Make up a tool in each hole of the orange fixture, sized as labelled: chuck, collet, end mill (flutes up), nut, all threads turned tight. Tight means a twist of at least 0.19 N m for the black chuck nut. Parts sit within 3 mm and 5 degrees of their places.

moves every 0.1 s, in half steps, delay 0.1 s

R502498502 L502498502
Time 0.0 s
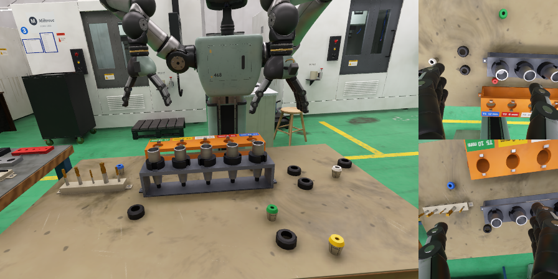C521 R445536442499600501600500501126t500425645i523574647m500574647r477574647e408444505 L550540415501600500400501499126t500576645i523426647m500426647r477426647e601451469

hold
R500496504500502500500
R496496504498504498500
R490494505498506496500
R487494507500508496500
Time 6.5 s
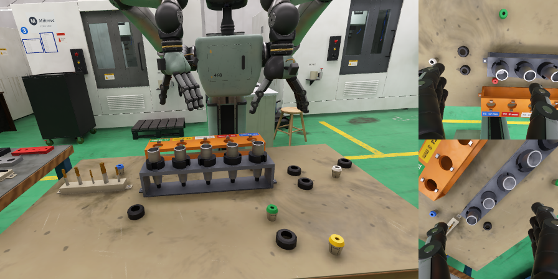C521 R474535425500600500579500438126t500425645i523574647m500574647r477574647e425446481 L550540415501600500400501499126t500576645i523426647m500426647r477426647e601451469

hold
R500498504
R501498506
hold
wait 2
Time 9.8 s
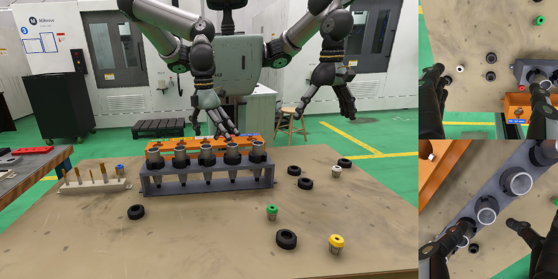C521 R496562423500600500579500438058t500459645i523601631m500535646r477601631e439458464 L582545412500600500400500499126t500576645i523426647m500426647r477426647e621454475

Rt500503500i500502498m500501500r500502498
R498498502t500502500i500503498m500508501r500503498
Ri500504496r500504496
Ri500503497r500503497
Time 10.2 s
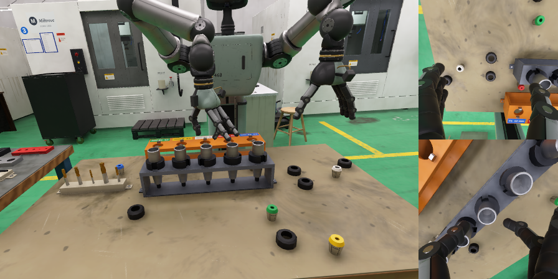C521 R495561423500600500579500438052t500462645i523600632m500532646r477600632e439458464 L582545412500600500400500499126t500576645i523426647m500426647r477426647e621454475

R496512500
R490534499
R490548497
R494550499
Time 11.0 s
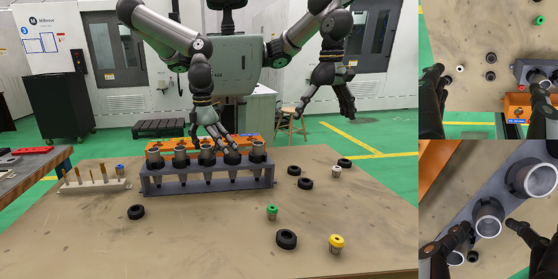C521 R494574423500600500579500438054t500463645i523603629m500535646r477603629e439465460 L582545412500600500400500499126t500576645i523426647m500426647r477426647e621454475

hold
R500498502
hold
Rt500503500m500497500
Rt500507500m500493500
Rt500510500m500490500
Rt500511500m500489500
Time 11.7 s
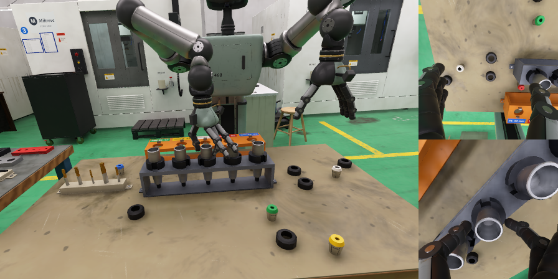C521 R494575423500600500579500438049t500465645i523603629m500532647r477603629e439466460 L582545412500600500400500499126t500576645i523426647m500426647r477426647e621454475

Rt500511500m500489500
Rt500501500i500499501m500496499r500499501
Rt500508497i500496504m500483494r500496504
Rt500517493i500494505m500470487r500494505
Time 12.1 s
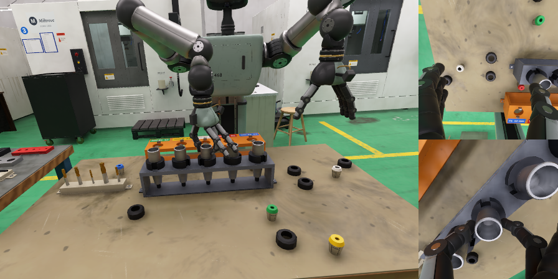C521 R494575423500600500579500438036t500473645i523602629m500526647r477602629e439466460 L582545412500600500400500499126t500576645i523426647m500426647r477426647e621454475

Rt500522491i500494505m500465483r500494505
Ri500494505m500466484r500494505
Rt500523491i500494505m500464483r500494505
Ri500493505r500493505
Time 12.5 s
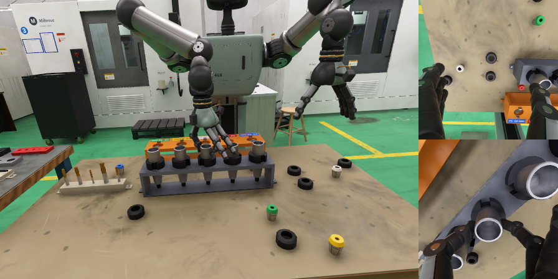C521 R494576423500600500579500438033t500474644i523596635m500524646r477596635e439466460 L582545412500600500400500499126t500576645i523426647m500426647r477426647e621454475

R498486504
R498462504
R500432502i500496502r500496502
R500404502i500496502r500495503
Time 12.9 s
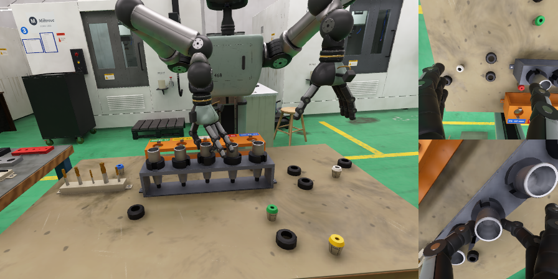C521 R493572423500600500579500438032t500474644i523589640m500524646r477589640e438465460 L582545411500600500400500499126t500576645i523426647m500426647r477426647e621454475

R503386506498498500500i500495503r500495503
R509386511500494500500i500495503r500495502
R523408528500490502500
R545434550500482502500i500498501r500497501e526462519 L500500502
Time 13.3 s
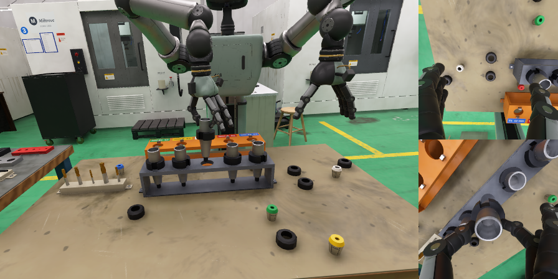C521 R495550424500600500580500440032t500474644i523583643m500524646r477582643e437455467 L582545412500600500400500499126t500576645i523426647m500426647r477426647e621454475

R561456566500478500500r500496502e531470513
R570470573500478500500e535476507
R570480577500478500500e538482502
R568486578500478500500e542486500
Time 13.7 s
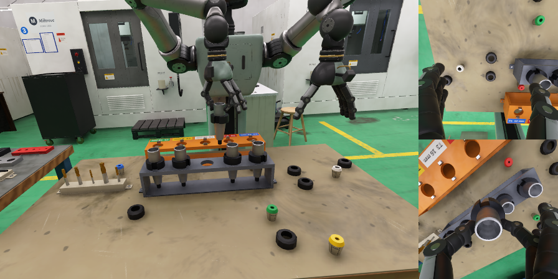C521 R508542438500600499589500454032t500474644i523582644m500524646r477578645e442448471 L582545412500600500400500499126t500576645i523426647m500426647r477426647e621454475

R568488576502478500500i500499500e544488500
R570490575502478498500e550488501
R570492575500476498500e552490499
R568496578500476500500i500497501e558494498
